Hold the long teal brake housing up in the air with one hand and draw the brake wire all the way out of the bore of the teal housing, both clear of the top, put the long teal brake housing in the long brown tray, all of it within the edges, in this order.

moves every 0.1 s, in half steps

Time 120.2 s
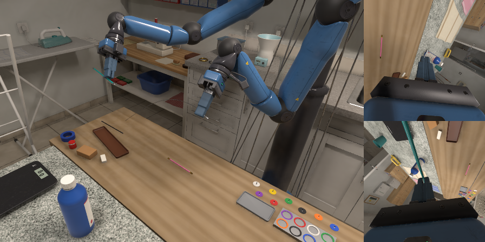C532 R436594457497569428563557552004e513566527 L519604412463573443466432435000e600615449

R490528487499494504500 L534604515502502481500
R495516491 L539604503502500481500
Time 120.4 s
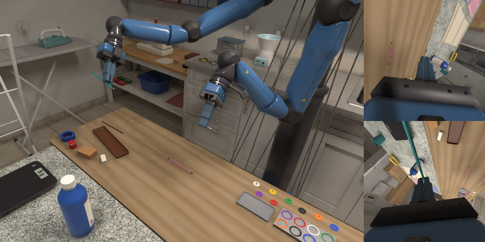C532 R435597455498569427561558553004e512563526 L523616413468576443461435435000e608616450

L541604494502500481500
L540602486503500484500
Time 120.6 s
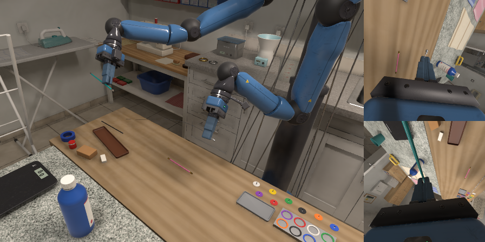C532 R435598455497569427561559553004e511562526 L527628413473578444457438435000e614617450

L541600481500500487500
L540598479499500489500
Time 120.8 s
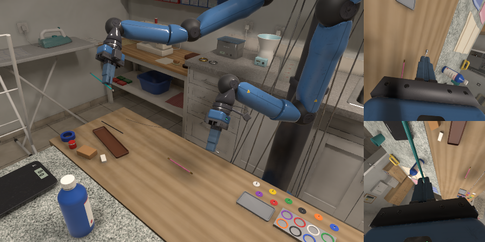C532 R435598455497569427561559553004e511562526 L531639411477579444454440434000e620617451

L540596479499500492500
L535588482499502492500
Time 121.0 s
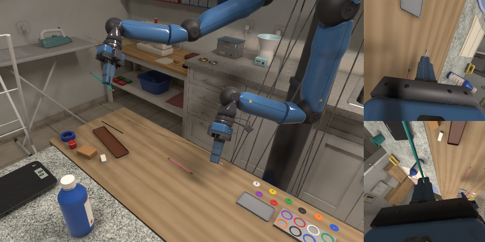C532 R435598455497569427561559553004e511563526 L536650408480580443452442435000e625617452

L531578484498502493500
L524562486499500494500
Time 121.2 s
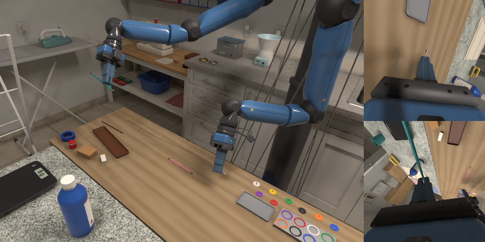C532 R435598455497569427561559553004e511563526 L539659406482580443449443436000e628616453

L519548489499500494500
L513532493
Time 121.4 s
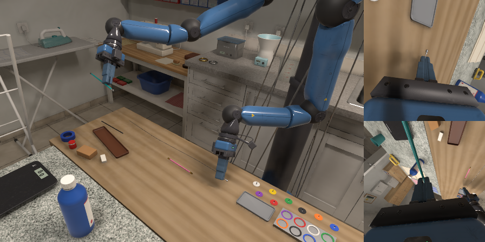C532 R435598455497569427561559553004e511563526 L541664405484580443448444436000e629616453

L511520496498500499515
L506510499
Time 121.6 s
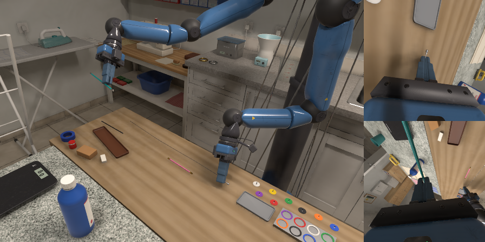C532 R435598455497569427561559553004e511563526 L542667404484580442448444436000e630616453

hold
hold
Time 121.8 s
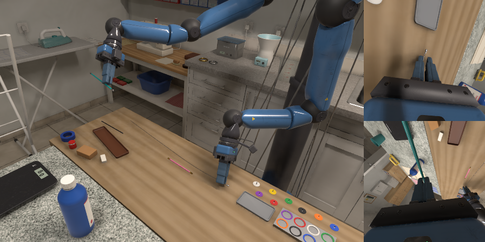C532 R435598455497569427561559553004e511562526 L542667404484580442448444436015e630616453

hold
hold
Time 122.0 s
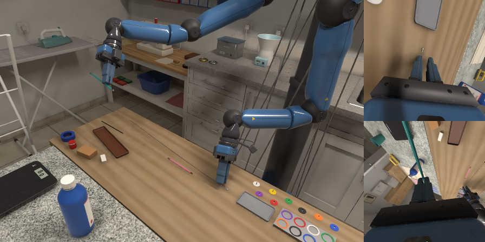C532 R435598455497569427561559553004e511562526 L542667404484580442448444436015e630616453

hold
hold
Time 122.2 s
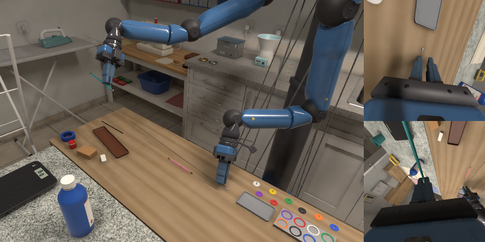C532 R435598455497569427561559553004e511562526 L542667404484580442448444436015e630616453

hold
L501496498
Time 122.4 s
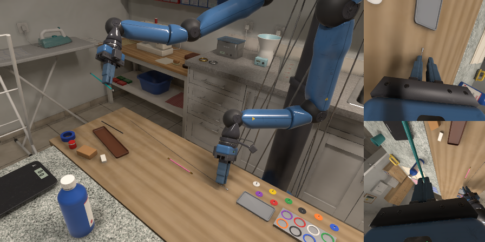C532 R435598455497569427561559553004e511562526 L542667404484580442448444436015e630616453

L503482500
L505464504
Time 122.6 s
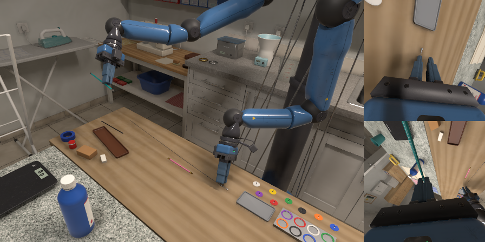C532 R435598455497569427561559553004e511562526 L543665404484580442448444436015e630616453

L504444508
L500426510500500500521
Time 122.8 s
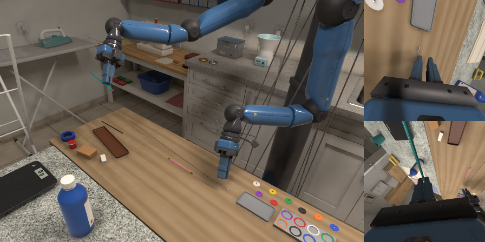C532 R435598455497569427561559553004e511562526 L543660405484580442448444436015e631616453

L492412514498502506500
L481404518494506511540
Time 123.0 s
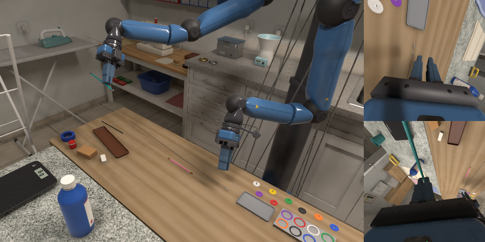C532 R435598455497569427561559553004e511562526 L543653406483580442448443436015e631616453

L471402520493506512540
L463404524494506513540
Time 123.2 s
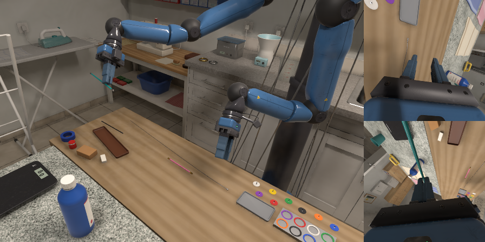C532 R435598455497569427561559553004e511562526 L539639409477577440450438440045e629616452

L460406524494506513533
L460406524493506512535
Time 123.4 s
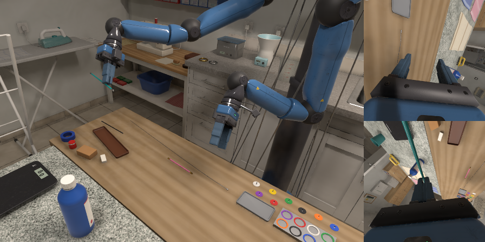C532 R435598455497569427561559553004e511562526 L535629412472574440452434442074e625617451

L460406524492506514500
L460406524493506515500
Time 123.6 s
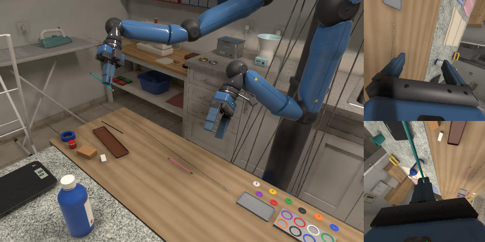C532 R435598455497569427561559553004e511562526 L530618414466571438454430445094e619617451

L460404524493506515500
L461404525494506513500
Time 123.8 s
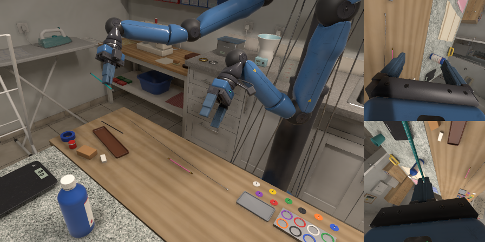C532 R435598455497569427561559553004e511562526 L526608417461567437457426448094e612617451

L461406525494506513500
L460408524492506514500
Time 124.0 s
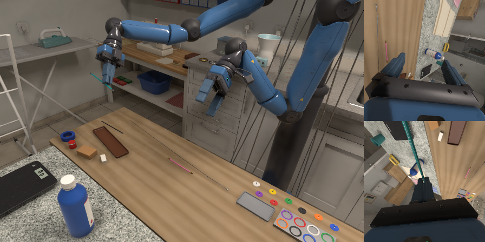C532 R435598455497569427561559553004e511563526 L522597420456564437459423450094e604616452

L465418521493506512500
L472430519495504509500
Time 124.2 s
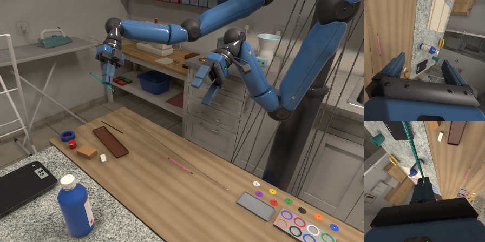C532 R435598455497569427561559553004e511563526 L518588423452560436462420454094e596615453

L479446514497504507500
L484462510498502506500
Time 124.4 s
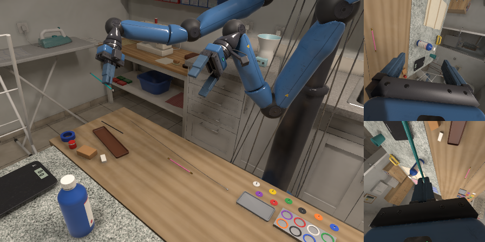C532 R435598455497569427561559553004e511563526 L515582424449558436463419455094e591613455

L493480505
L499494502499500502500
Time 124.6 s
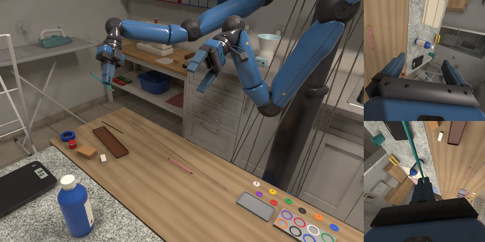C532 R435598455497569427561559553004e511563526 L514579425449557436464418455094e588612455

hold
hold
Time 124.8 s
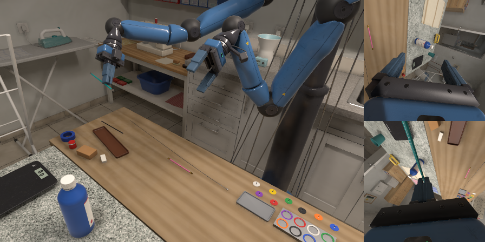C532 R435598455497569427561559553004e511563526 L514579425448557436464418456094e589612455

R500500500
R500504500 L500504500
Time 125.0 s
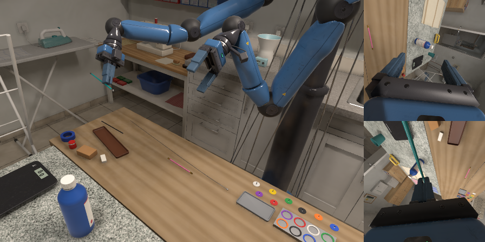C532 R435598455497569427561559553004e511562526 L514579425448557436464418456094e589612455

R500512500e500514500 L500512500e501514498
R502522501e500526500 L500522500e498524499
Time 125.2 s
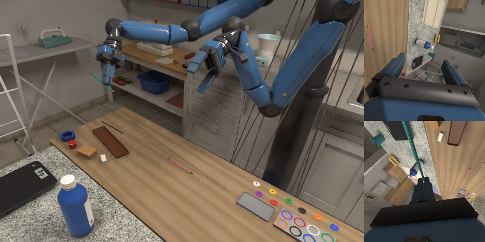C532 R435599455497569427561559553004e511563526 L514581425448557436465418456094e589613455

R502530501e500534500 L500530500e497532500
R500536500e500536500 L500536500e500538500
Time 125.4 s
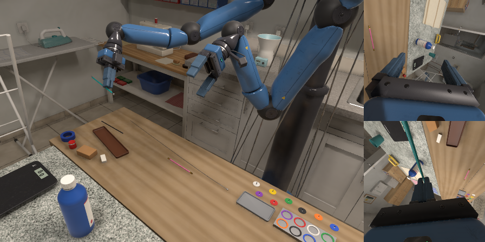C532 R435603455497569427561559553004e511567526 L514584425448557436465418456094e589617455

R500546500e500540500 L500544500e506542499
R500550500e500540500 L500548500e511544499
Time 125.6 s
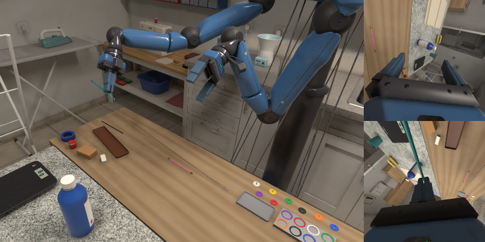C532 R435608455497569427561559553004e511571526 L514589425448557436465418456094e590621455

R500544500e500540500 L503544500e507542498
R500538500e500540500 L503540500e500540500
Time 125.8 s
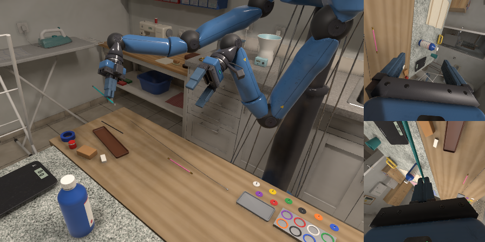C532 R435613455497569427561559553004e512576526 L514594425448557436465418456094e591626455

R500540500e500542500 L502542501e501542498
R502542501e500542500 L500542500e501542498
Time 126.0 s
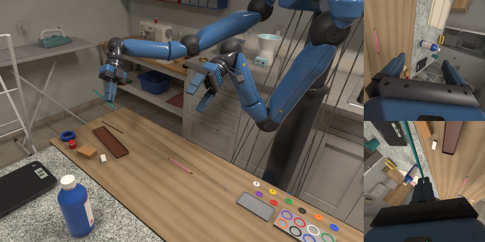C532 R435617455497569427561559553004e511580526 L514599425448557436465418456094e591631455

R502538501e500542500 L500538500e500540500
R500534500e500540500 L500536500e497538500
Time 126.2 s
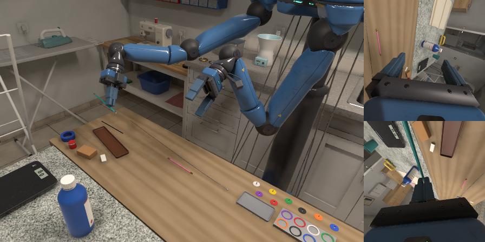C532 R435622455497569427561559553004e512585526 L514603425448557436465418456094e591635455

R500538500e500538500 L502538501e500540500
R500540500e500540500 L502538501e500540500
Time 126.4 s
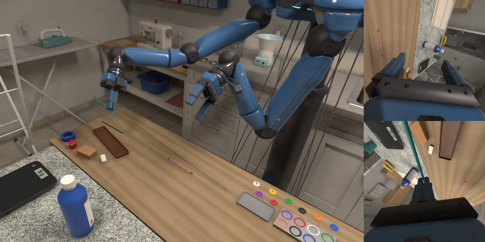C532 R435626455497569427561559553004e511589526 L514608425448557436465418456094e591639455

R500540500e500540500 L500540500e501542498
R500538500e500542500 L500540500e500540500
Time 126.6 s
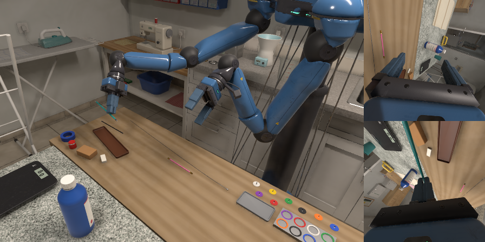C532 R435631455497569427561559553004e511594526 L514612425448557436465418456094e591644455

R500538500e500542500 L500538500e498540499
R502540501e500542500 L500538500e500540500
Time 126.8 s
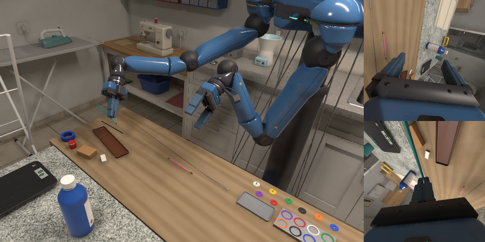C532 R435635455497569427561559553004e511598526 L514617425448557436465418456094e590648455

R502538501e500540500 L500538500e500540500
R500538500e500540500 L500540500e501540498
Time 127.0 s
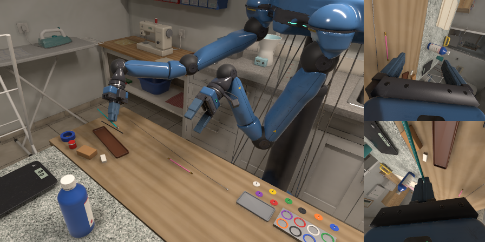C532 R435640455497569427561559553004e512603526 L514621425448557436465418456094e590653455

R500540500e500540500 L502540501e501540498
R501540498e500540500 L503540500e501540498
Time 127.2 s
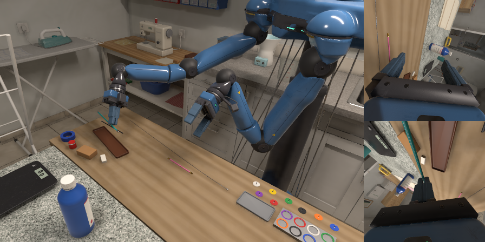C532 R435644455497569427561559553004e512607526 L514626425448557436464418456094e591657455

R501538498e500540500 L500538500e500540500
R500536500e500540500 L500536500e497540500
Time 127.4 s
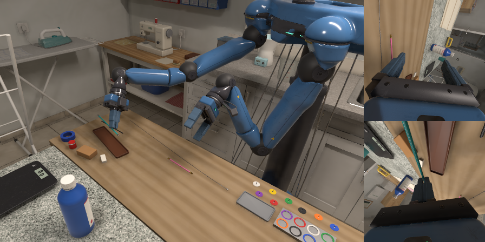C532 R435648455497569427561559553004e512611526 L514630425448557436464418456094e591662455

R500538500e500540500 L500538500e500540500
R500538500e500540500 L500538500e500540500
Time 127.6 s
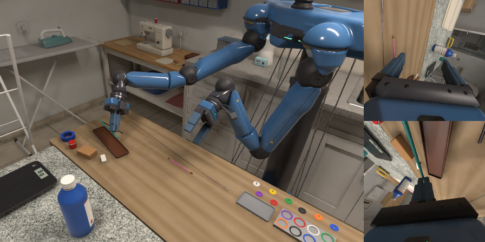C532 R435653455497569427561559553004e511616526 L514634425448557436465418456094e590666455

R500538500e500540500 L500538500e500540500
R502536501e500540500 L500538500e500540500
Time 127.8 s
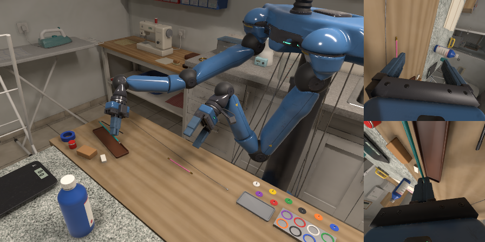C532 R435657455497569427561559553004e511620526 L514638425448557436465418456094e590670455

R502532501e500540500 L502534501e496538502
R500526500e500536500 L502524501e489534501
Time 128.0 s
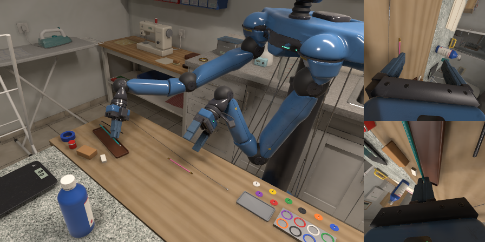C532 R435661455497569427561559553004e512625526 L514642425448557436464418456094e590674455

R500516500e500522500 L500514500e492522501
Re500508500 Le497508500
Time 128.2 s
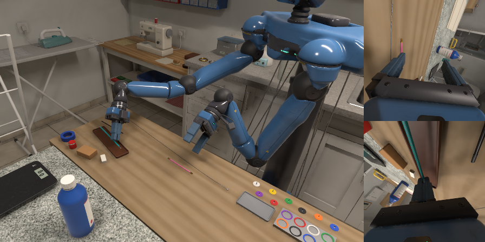C532 R435663455497569427561558553004e511627526 L514644425448557436464418456094e589677455

hold
hold
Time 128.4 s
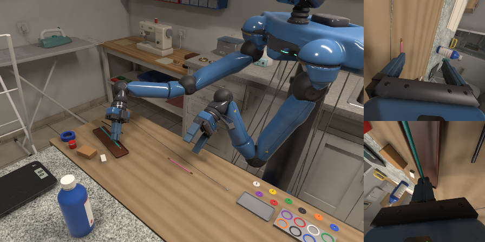C532 R435663455497569427561559553004e511627526 L514644425448557436465418456094e588677455

hold
hold
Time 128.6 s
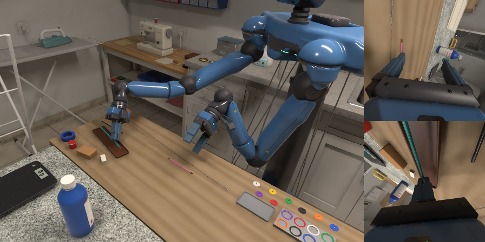C532 R435663455497569427561559553004e511627526 L514644425448557436465418456094e589677455

R500504500
R498506499
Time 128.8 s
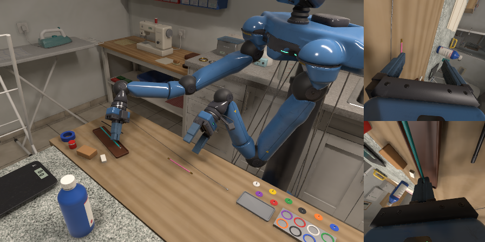C532 R435663455497569427561559553004e511627526 L514644425448557436464418456094e589677455

R498508499
R500510497
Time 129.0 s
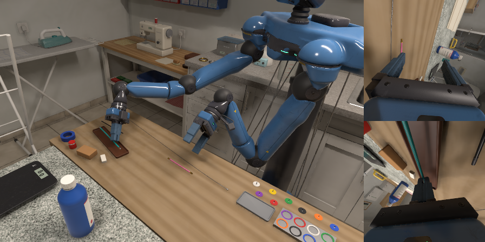C532 R435664455497569427561559553004e511627526 L514644425448557436464418456094e589677455

R500512497498500499500
R498510499
